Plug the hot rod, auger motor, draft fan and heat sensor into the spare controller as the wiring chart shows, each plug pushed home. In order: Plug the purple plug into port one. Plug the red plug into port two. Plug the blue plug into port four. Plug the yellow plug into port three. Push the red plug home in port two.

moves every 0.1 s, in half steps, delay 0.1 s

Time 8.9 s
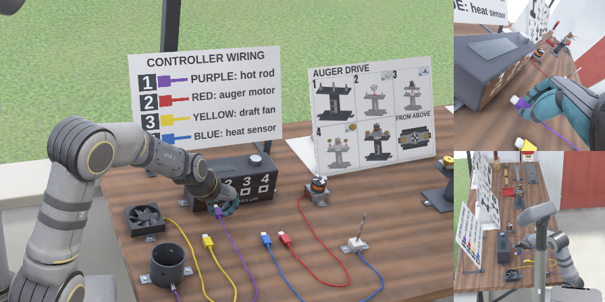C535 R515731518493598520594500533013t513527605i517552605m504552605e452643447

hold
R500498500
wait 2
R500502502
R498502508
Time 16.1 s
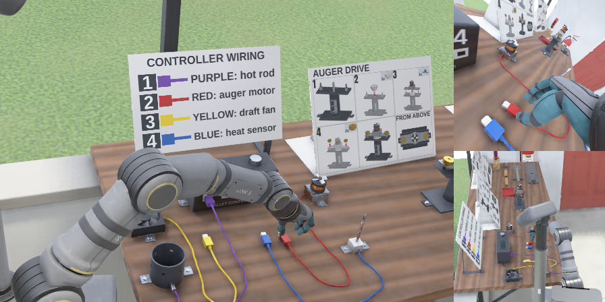C535 R559732505492598519592500538028t513519604i518559605m503560605e480655444

hold
hold
R498512504500502498500
R496524508
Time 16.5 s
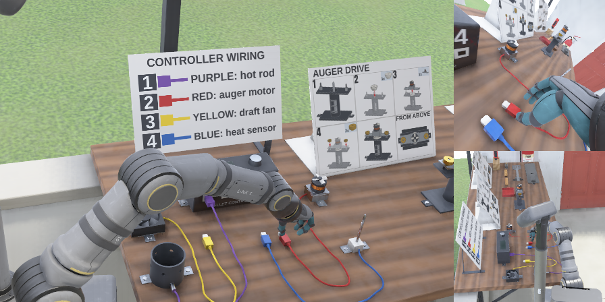C535 R559732505491598519592501539028t513519604i518559605m503560605e480655444

R496532508
R498532504
R498530502
R500526500
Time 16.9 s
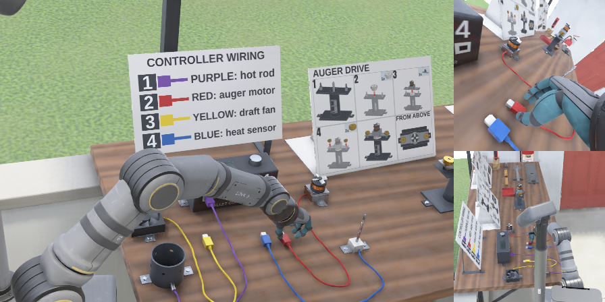C535 R558737506492598519592500538028t513519604i518559605m503560605e481657446

R500518500
hold
hold
hold
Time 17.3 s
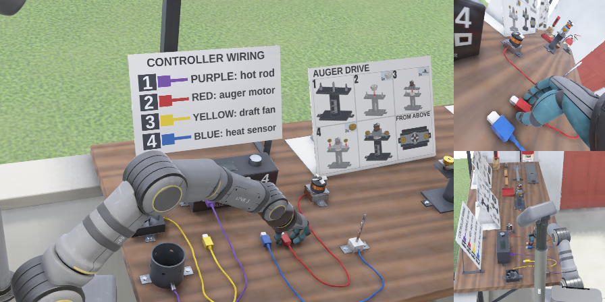C535 R558740507492598519592500538028t513519604i518559605m503560605e482658446

Rt500503500i499497500m500498500
Rt500505500i499495500m500495500
Ri500495500
Rt500504500i500494500m500495500
Rt500504500i500494500m500495500
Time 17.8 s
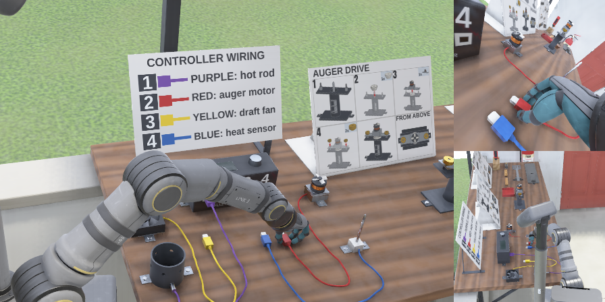C535 R558740507492598519592500538019t513523604i518554606m503555605e482658446

Rt500504500i500494500m500495500
Rt500499500i500499500m500495500
Rt500504499i500496499m500499500
Rt501511497i500493497m500499499
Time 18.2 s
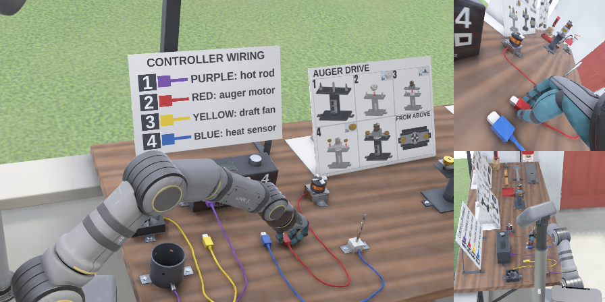C535 R558740507492598519592500538016t513523605i518551606m503551606e482658446

Rt502517495i499489496m501497498
R500496498t502518495m501496498
R500480498i499489496m500495498
R496462500
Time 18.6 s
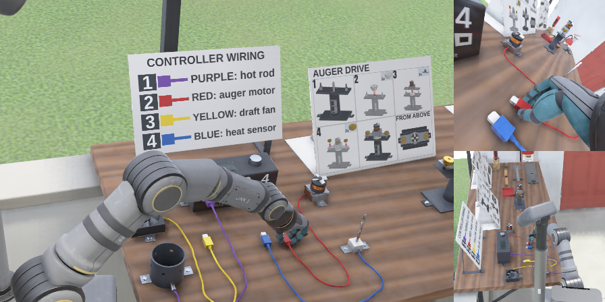C535 R558740507492598519592500538013t513526604i517551606m504552605e482657446

R484454505502502500500i500488496
R465458512
R439470522500504500500
R416482531
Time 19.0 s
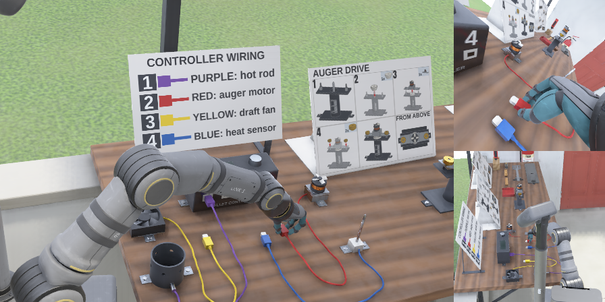C535 R553733509493598520593499537013t513525605i518550606m503552605e476653446

R397490540500504500500
R391492542500504502500
R395494542500504502500
R409494541500504500500
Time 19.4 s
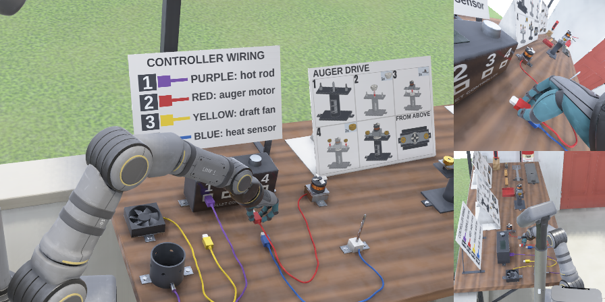C535 R535731516493598520594500535013t513525605i518550606m503552605e464648450

R433496540
R458498538
R480498527
R493498514498500502500
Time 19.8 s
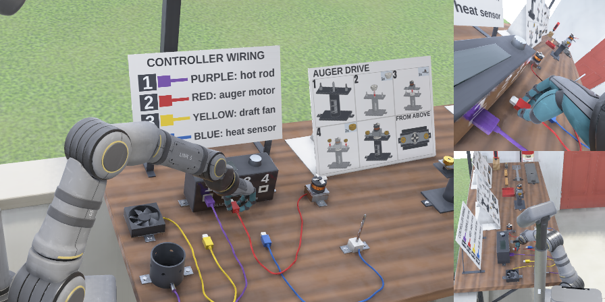C535 R526731523494598520594499534013t513525605i518550606m503552605e458647453

hold
R500500498
R500500498500500500500
hold
hold
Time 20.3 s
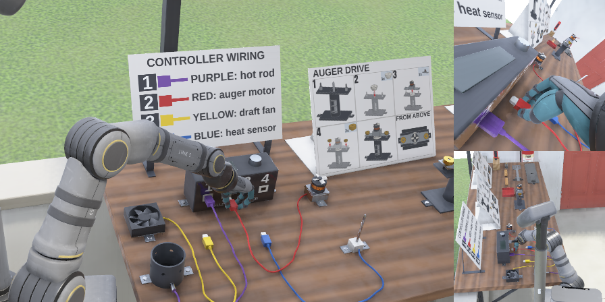C535 R526731524493598519594500534013t513525605i518550606m503552605e457648454

hold
R500500502500506500500
R498500508500512500500
R497498512500512498500
R497498514
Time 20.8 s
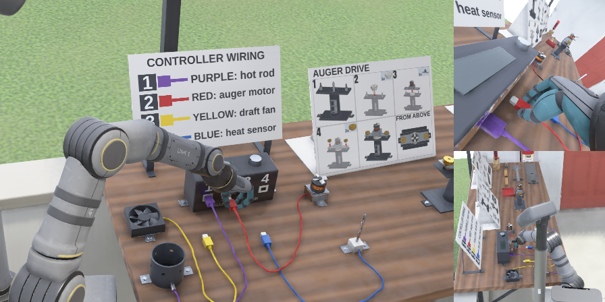C535 R525731525494598519595500530013t513525605i518550606m503552605e455649456

R497498512
R495498510
R495498510
R495498510
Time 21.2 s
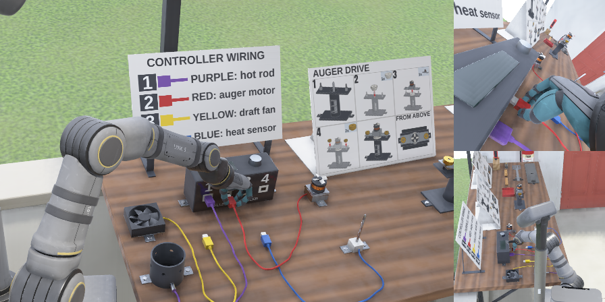C535 R525731527495598520596499528013t513525605i518550606m503552605e454649458

hold
hold
hold
R498500504t505526489i498482492m501491496
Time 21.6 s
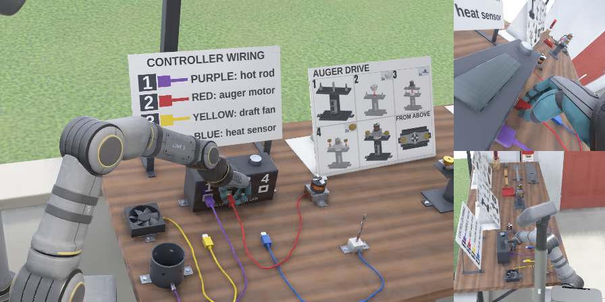C535 R525731528495598520596499528013t512525605i518550606m503552605e454650458

R498500506502502500500t507536480i498475487m501487494
R495500510502506500500t507537480
R493500512500510500500t507537479i500474486m501486493
R491500515500512502500
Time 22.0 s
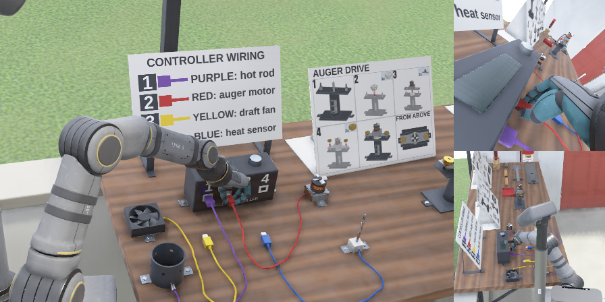C535 R524731529496598520597499525012t511527604i517550605m504552605e453650460

R489500515500514500500t508537479i499473486
R487500517502512500500
R487500519502512500500
R487500519502510500500
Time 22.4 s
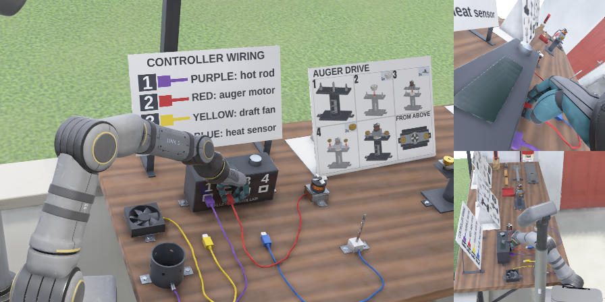C535 R524731530497598520598499518011t509527604i517550606m505553605e451651462

R485500521
R489502515500504500500
R489502515t512535480m499483492
R489500515502496500500
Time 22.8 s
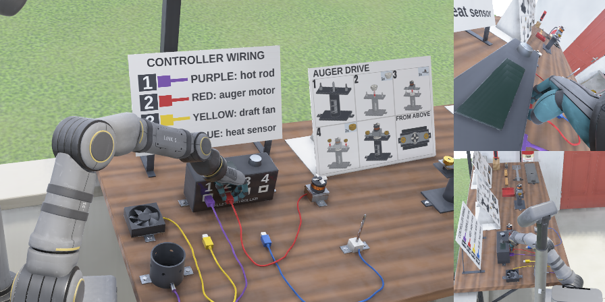C535 R523731531498598520599499513011t508528603i517550606m504553606e449653464

R491500515502490500500
R493500514502488500500t514535480
R493500512502488502500
R496500508502490502500
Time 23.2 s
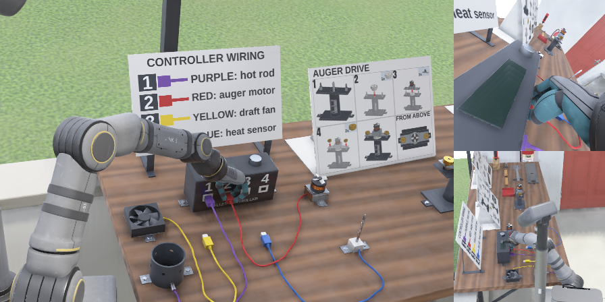C535 R523731531497598520598499518012t508528604i517550606m501553606e451652463

R498500504502492502500
R498500500
R500500498500496500500
Rt513536479m503484492
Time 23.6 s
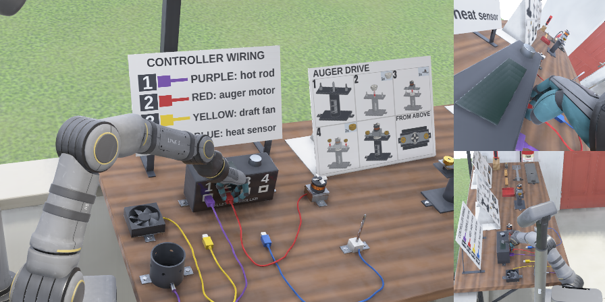C535 R523731531496598520598499522012t510527604i517550606m501552605e452651461

hold
hold
R500498498500500500500
hold
